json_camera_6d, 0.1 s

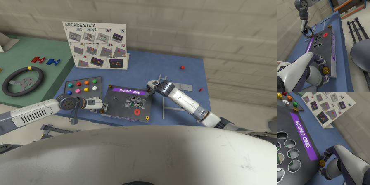R 88 -8 743, 1 47 88, -40 -81 43, 24, tips 15 28 124, 24 67 126, 6 67 125, -10 42 57, -22 41 51. L -251 120 674, 0 48 88, -94 30 -17, 25, tips 16 -27 124, 25 -68 126, 7 -67 126, -10 -41 57, -22 -41 52. Base. Head -3 62. Camera 728, 0 -47 -88
{"right": {"position": [0.088, -0.008, 0.743], "rotation": [-0.917, 0.358, -0.178, -0.400, -0.807, 0.434], "gripper": 0.024, "thumb": [0.015, 0.028, 0.124], "index": [0.024, 0.067, 0.126], "middle": [0.006, 0.067, 0.125], "ring": [-0.010, 0.042, 0.057], "little": [-0.022, 0.041, 0.051]}, "left": {"position": [-0.251, 0.120, 0.674], "rotation": [0.340, 0.826, -0.449, -0.940, 0.297, -0.166], "gripper": 0.025, "thumb": [0.016, -0.027, 0.124], "index": [0.025, -0.068, 0.126], "middle": [0.007, -0.067, 0.126], "ring": [-0.010, -0.041, 0.057], "little": [-0.022, -0.041, 0.052]}, "base": [0.000, 0.000, 0.000], "head": [-0.050, 1.081]}

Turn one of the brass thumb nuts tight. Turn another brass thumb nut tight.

{"right": {"position": [0.088, -0.008, 0.742], "rotation": [-0.741, 0.595, -0.312, -0.672, -0.654, 0.348], "gripper": 0.025, "thumb": [0.015, 0.027, 0.123], "index": [0.024, 0.068, 0.126], "middle": [0.006, 0.067, 0.125], "ring": [-0.010, 0.042, 0.058], "little": [-0.022, 0.041, 0.052]}, "left": {"position": [-0.249, 0.121, 0.673], "rotation": [0.616, 0.696, -0.370, -0.788, 0.541, -0.293], "gripper": 0.025, "thumb": [0.016, -0.027, 0.124], "index": [0.025, -0.067, 0.126], "middle": [0.007, -0.067, 0.125], "ring": [-0.010, -0.040, 0.059], "little": [-0.022, -0.041, 0.055]}, "base": [0.000, 0.000, 0.000], "head": [-0.051, 1.080]}
